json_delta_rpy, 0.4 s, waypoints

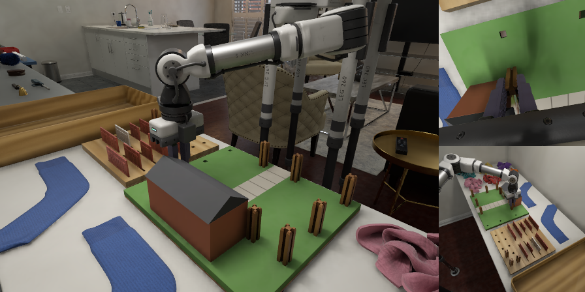R 785 40 84, 0 0 -100, -100 9 0, 17. Base. Camera 1141 483 406, -67 -60 -43, -67 74 0

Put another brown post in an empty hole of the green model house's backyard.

{"arm": {"position": {"x": 0.0, "y": -0.1, "z": -1.2}, "rotation": {"roll": 0.3, "pitch": 0.0, "yaw": 0.1}, "grip": 0.29}, "base": {"forward": -0.3, "left": -0.3, "turn_left": 0.0}}
